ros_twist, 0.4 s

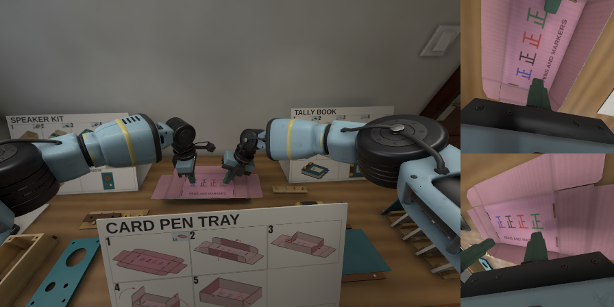R 619 -13 821, 0 43 -90, 1 -90 -43, 0. L 610 117 842, 1 -2 -100, -100 -1 -1, 0. Base. Camera 213 -5 1281, 78 -4 -63, -5 -100 0

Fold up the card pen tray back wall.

right_twist: {linear: {x: 0.000, y: 0.000, z: 0.000}, angular: {x: 0.00, y: 0.00, z: 0.00}}
right_gripper: {position: 0.000}
left_twist: {linear: {x: 0.036, y: 0.040, z: -0.052}, angular: {x: 0.02, y: 0.01, z: 0.00}}
left_gripper: {position: 0.000}
cmd_vel: {linear: {x: 0.000, y: 0.000}, angular: {z: 0.000}}
